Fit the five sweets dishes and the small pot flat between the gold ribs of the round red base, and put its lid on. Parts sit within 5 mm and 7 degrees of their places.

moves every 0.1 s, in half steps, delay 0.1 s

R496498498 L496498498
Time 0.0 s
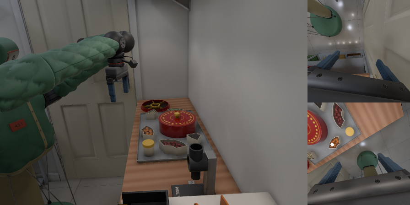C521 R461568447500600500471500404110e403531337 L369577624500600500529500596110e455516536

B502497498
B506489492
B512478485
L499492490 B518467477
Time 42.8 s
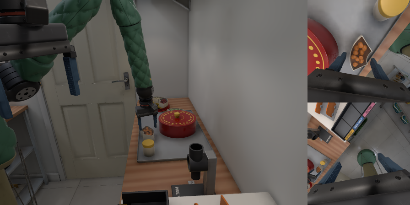C521 R450531331500600500444500417110e362493243 L485630487500600500404500471072e461458445

L496526498500500500500
L496514498
hold
L496498500
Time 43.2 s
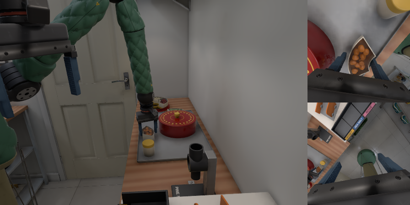C521 R450531331500600500444500417110e362493243 L485637487500600500404500471072e464462452

hold
hold
L498498500500500500477
hold
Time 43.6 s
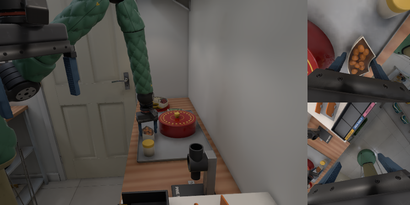C521 R450531331500600500444500417110e362493243 L485637487500600500404500471072e464462452

hold
hold
L496492500
L496480502
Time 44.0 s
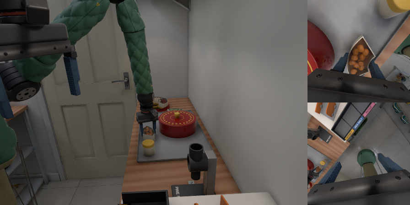C521 R450531331500600500444500417110e362493243 L485637487500600500404500471058e464463452

L497460506500498500500
L496434524500488500500e488484429
L496414545500476500500e485482421
L496408571500462500500e490490429
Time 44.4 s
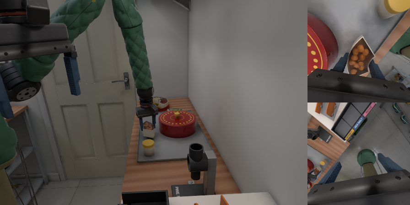C521 R450531331500600500444500417110e362493243 L485628491500600500406500466058e461459446

L496416589500454500500e502504448
L495438607500446500500e520524472
L496460613502444500500
L494480617502440500500
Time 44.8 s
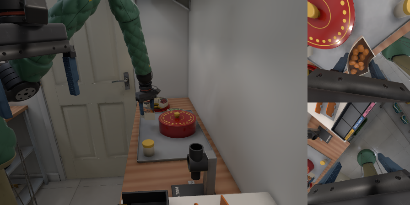C521 R450530331500600500444500417110e362493243 L485614509500600499423500436058e459456439

L496490615502440500500
L494496615500440500500
L492496615500440500500
L492496613502442498500
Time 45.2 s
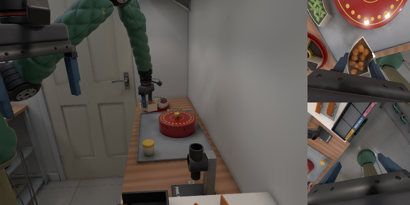C521 R451531331500600500444500417110e362493243 L484612533500600499456499410058e466465446

L494496613502442500500
L494496613502440500500
L494496615502440500500
L494496613502442498500
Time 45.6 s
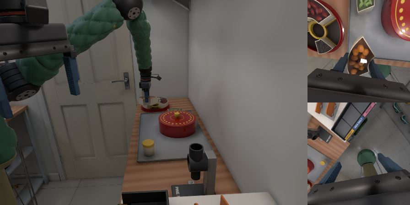C521 R450531331500600500444500417110e361493243 L483612556500600500497500400058e473477457

L494496613500442500500
L492496615500440500500
L494496613502440500500
L494502613502442498500
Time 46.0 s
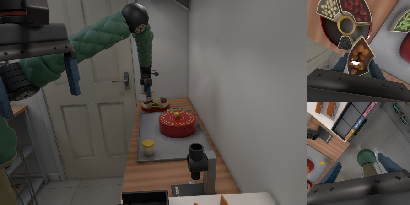C521 R450531331500600500444500417110e361494243 L483612580499600500539500408058e477489472

L493512611502442498500
L491532609500444500500
L494548597502450500500
L496546571502462498500
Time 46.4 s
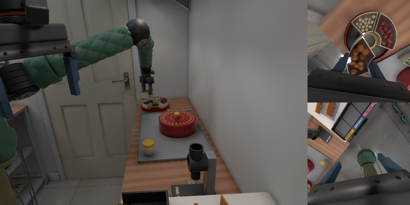C521 R450531331500600500444500417110e361494243 L482617603499600499572500430058e478503489

L498532542502476498500
L497514516
hold
hold
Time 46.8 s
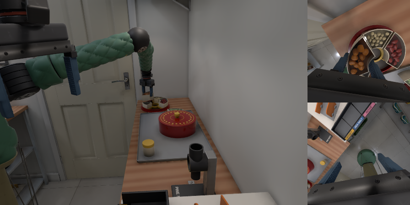C521 R450531331500600500444500417110e361494242 L482624611500600500581500442058e477512498

L498496498500500500500
hold
hold
L496498498500498500500
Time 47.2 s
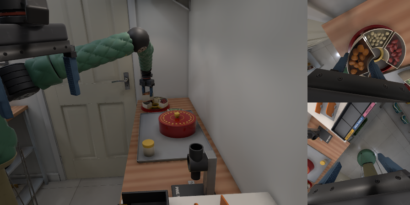C521 R450531331500600500444500417110e361494243 L482624611500600500581500442058e477512498

L494502495500496500500
L496520494
L496538496
L496542500
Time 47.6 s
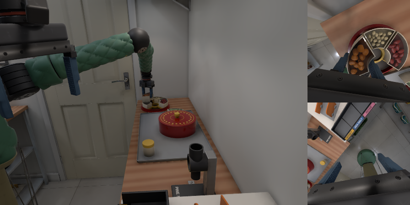C521 R450531331500600500444500417110e361494243 L481627610500600500582501443058e477513498

L498534500
L498524500
L496518498
L496512498
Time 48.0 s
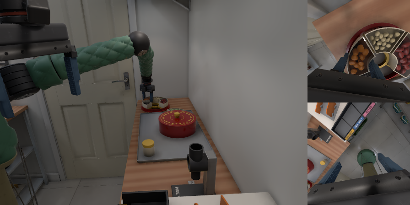C521 R450531331500600500444500417110e361494243 L482635610499600500582501443058e476516501

L498508498
hold
hold
hold
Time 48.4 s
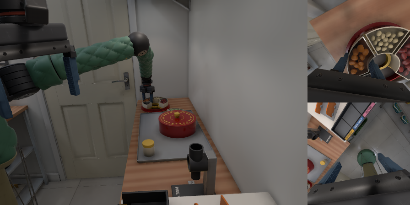C521 R450531331500600500444500417110e361494243 L481637610500600500582500443058e476517502

L498498500500500500514
hold
L498496500
L498492500
L496478500
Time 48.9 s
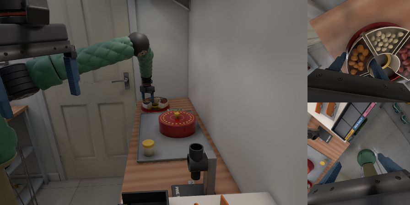C521 R450531331500600500444500417110e361494243 L482637610500600500582500443072e476517502

L498462496500498500500
L503438490500492500500
L512424481500482500500
L533438459500458500500
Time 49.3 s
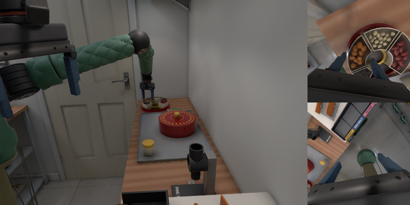C521 R450531331500600500444500417110e361494243 L482628609500600500584500446072e477514499

L551464437500436500500
L566484422500422500500
L569494416500414500500
L569498416500412500500
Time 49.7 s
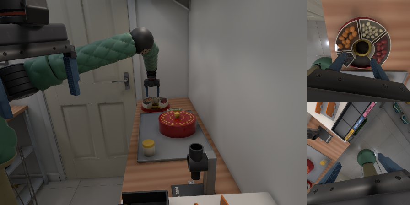C521 R451531331500600500444500417110e361494243 L494622596500600500599500489072e482513485

L571496414500410500500
L571494412500410500500
L569496412500410500500
L569496416500412498500
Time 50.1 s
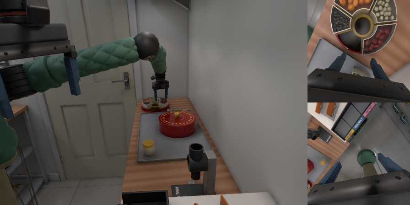C521 R450531331500600500444500417110e361494243 L508622579499600501587500550072e487517466

L571496416500412498500
L569496416498412500500
L565498418498416500500
L551502437500434500500
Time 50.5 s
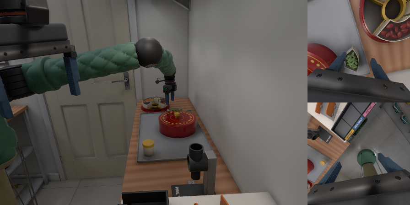C521 R450531331500600500444500417110e361493243 L523622561499600500541500591072e490522450

L533506459500458498500
L512504481500478498500
L501500494
hold
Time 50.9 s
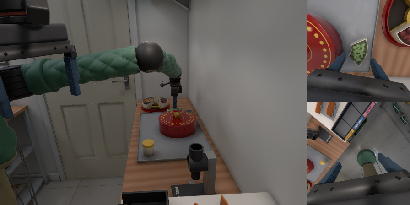C521 R450531331500600500444500417110e361493243 L529623554500600500515500599072e490526442

hold
L498504500
L498516500500502500500
L496534500
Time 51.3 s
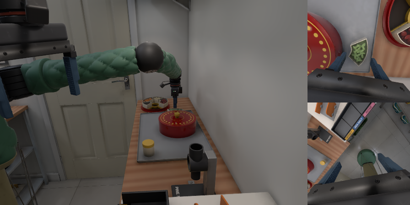C521 R450531331500600500444500417110e361493243 L530624554500600500515500599072e491526442

L496546500
L498548500
L498540500
L496526500
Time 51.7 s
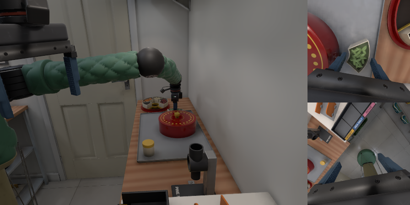C521 R450531331500600500444500417110e361493243 L530634554500600500516500599072e491531443

L496514500
hold
L498498498
hold
hold
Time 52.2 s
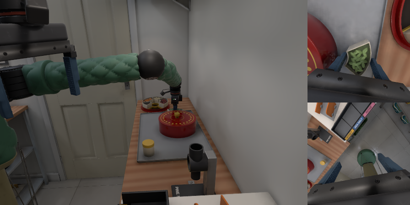C521 R450531331500600500444500417110e361493243 L529637554500600500516500599072e491533444

L498496500500500500477
hold
hold
hold
L496492500
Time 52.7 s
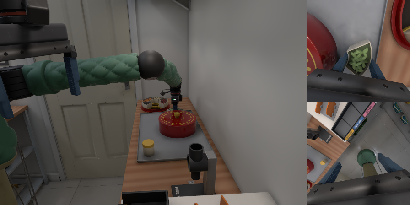C521 R450531331500600500444500417110e361493243 L530638554500600500516500599059e491534444

L496480500500502500500
L494462503500510500500
L487436509500528500500
L477418516500548500500
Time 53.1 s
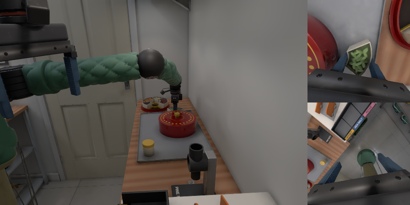C521 R450531331500600500444500417110e361493243 L529635554500600500519500598059e491532444

L470428523500564500500
L464448527500578500500e494462523
L464474529500582500500
L466488529500582500500
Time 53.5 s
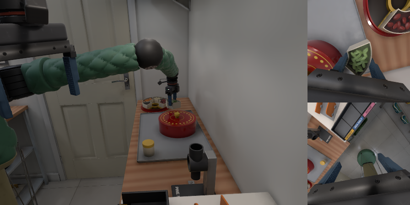C521 R450531331500600500444500417110e361493243 L524622559500600500558500582059e490521446

L464494529500584500500
L464496527500584500500
L464494527500584500500
L464494527500584500500
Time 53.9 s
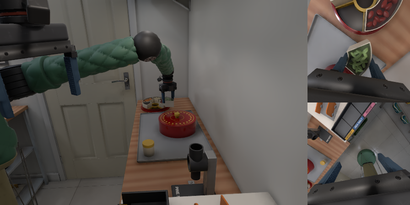C521 R451531331500600500444500417110e361494243 L518621565500600500593500536059e488515453

L462494529500584500500
L464496527500582500500
L464496527500584500500
L464496527500584500500
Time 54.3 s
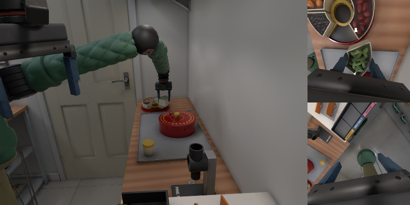C521 R450531331500600500444500417110e361494243 L511621570500600500597500478059e486510460

L464494529500586498500
L464494529500584498500e484472546
L464494529500584500500e482472548
L464496527500584500500e482476546
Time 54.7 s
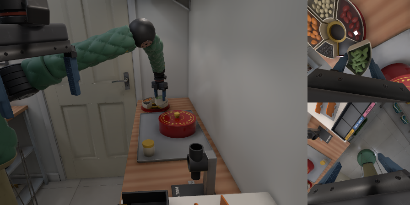C521 R450531331500600500444500417110e361494243 L504621576500600500569500428059e483503469

L464498527500582500500
L468500525500574500500
L475506518500558500500
L483512511500540500500
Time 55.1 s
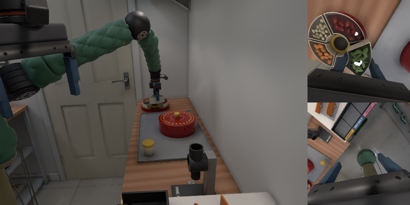C521 R450531331500600500444500417110e361494243 L498621582500600500519500402059e478496479

L490510505500518500500
hold
hold
hold
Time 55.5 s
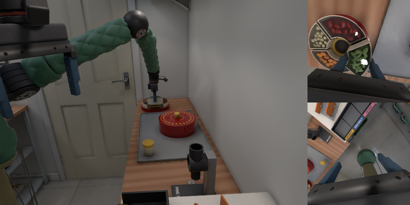C521 R450531331500600500444500417110e361494243 L496624584500600500501500400059e477495483

hold
L496494500500502498500
L496500500
L492512499
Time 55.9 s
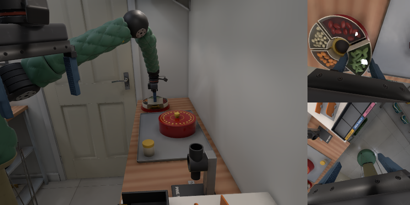C521 R450531331500600500444500417110e361494243 L496624584500600500500500400059e476495483

L492522499
L494528499
L498530498
L498530500
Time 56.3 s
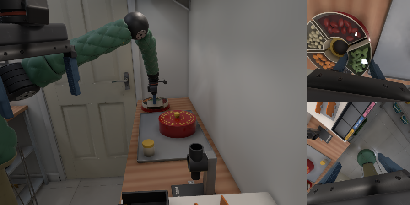C521 R450531331500600500444500417110e361494243 L495629583500600500500500400059e477497485

L498526500
L498522498
L496514498
L496510500
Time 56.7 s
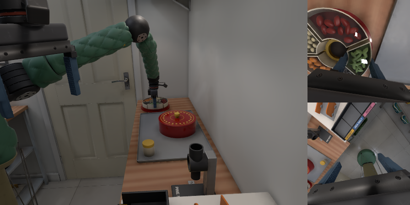C521 R450531331500600500444500417110e361494243 L495635583500600500500500400059e477500487

L498506500
hold
hold
L498496498500500500511
hold
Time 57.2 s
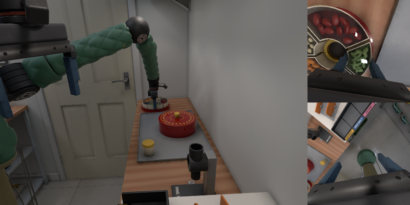C521 R450531331500600500444500417110e361494243 L495637584500600500500500400059e477501488

L498494500
L496490500
L496480500
L496464496
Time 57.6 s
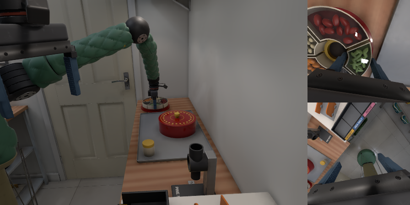C521 R450531331500600500444500417110e361494243 L495636584500600500500500400070e477501487

L497440490
L496424476
L495434446
L493458418
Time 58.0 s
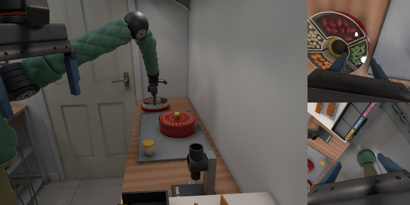C521 R450531331500600500444500417110e361494243 L495626582500600500500500400070e477495482

L491482396
L491494390
L490498384
L490496386
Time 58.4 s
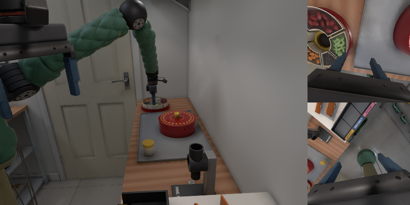C521 R450531331500600500444500417110e361494243 L494621562500600500500500400070e476485467

L490496386e502484407
L490496384
L488496385
L490496382
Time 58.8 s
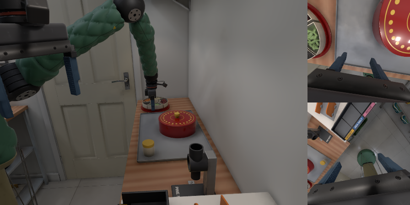C521 R450530331500600500444500417110e361493243 L492621539500600500500500400070e475479450

L490496384
L490496386
L490496384
L490496386
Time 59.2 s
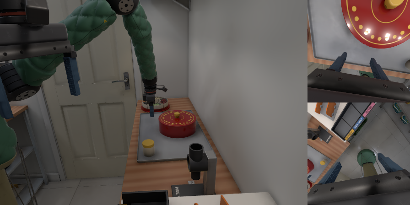C521 R450531331500600500444500417110e362493243 L491621515500600500500500400070e471473433

L490496388
L490498386
L490498384
L490496384
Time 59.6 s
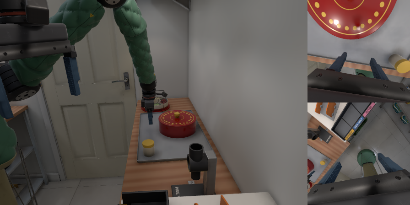C521 R450531331500600500444500417110e362493243 L489621492500600500500500400070e465469415

L490496384
L490496386
L490496386
L491498396
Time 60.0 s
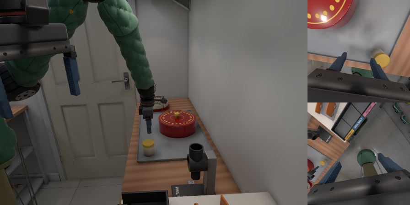C521 R450531331500600500444500417110e362493243 L488621468500600500500500400070e456467397

L493504418
L494508448
L496506476
hold
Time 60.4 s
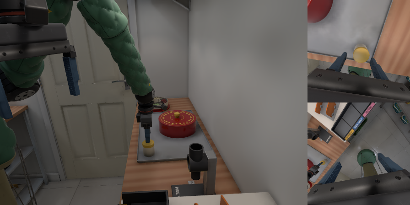C521 R450531331500600500444500417110e362493244 L487622451500600501500501400070e450467384

hold
hold
L496504500
L496516500
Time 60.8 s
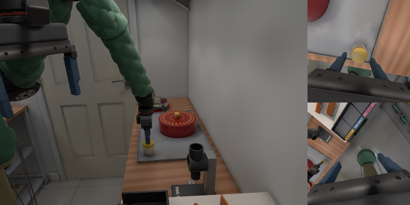C521 R450531331500600500444500417110e362493244 L487623450500600500500500400070e449468383

L498528500
L498532500
L498526500
L496516500
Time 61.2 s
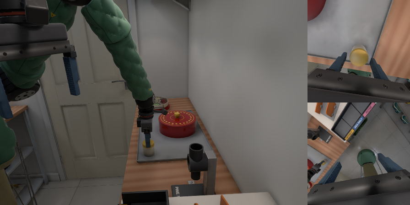C521 R450531331500600500444500417110e362493244 L487628450500600500500500400070e453471385

hold
hold
hold
hold
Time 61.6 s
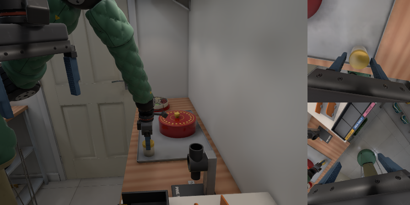C521 R450531331500600500444500417110e362493244 L487631450500600500500500400070e454472386

L498498500500500500477
hold
hold
hold
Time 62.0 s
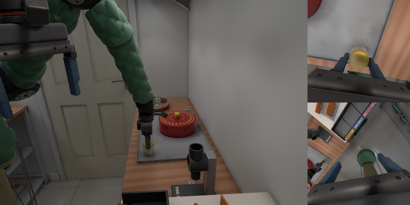C521 R450531331500600500444500417110e362493244 L487631450500600500500500400056e454472386

L498494500
L498480502
L497460508
L499434530e478476496
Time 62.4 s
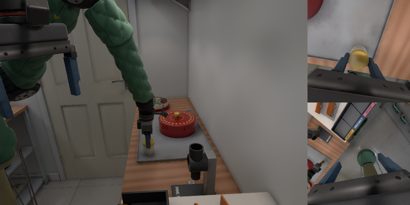C521 R451531331500600500444500417110e362493244 L487629451500600500500500400056e454472385

L499416554e479468510
L501416578
L502428592
L505454602
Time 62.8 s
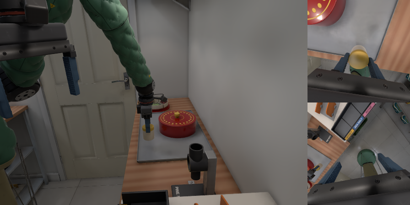C521 R450530331500600500444500417110e362493244 L487613463500600500500500400056e449463389

L506474612
L506490616
L504494616
L502494616
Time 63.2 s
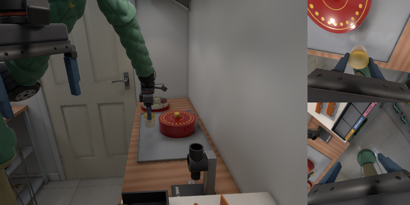C521 R451531331500600500444500417110e362493244 L489609485500600500500500400056e455462404

L502494616
L504496618
L504496616
L504496614
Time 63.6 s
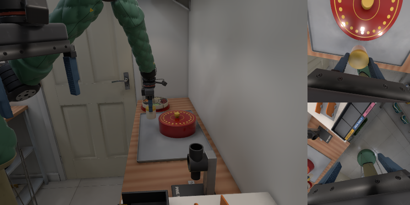C521 R450530331500600500444500417110e362493243 L490609509500600500500500400056e463464423

L504496618
L504496618
L502496614
L502494614
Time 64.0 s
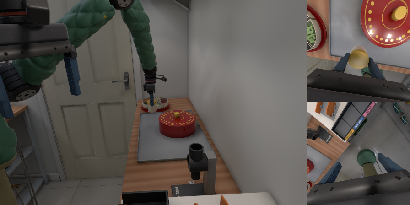C521 R450531331500600500444500417110e362493243 L492609533500600500500500400056e468469441

L504494614
L504496616
L504496616
L504496618
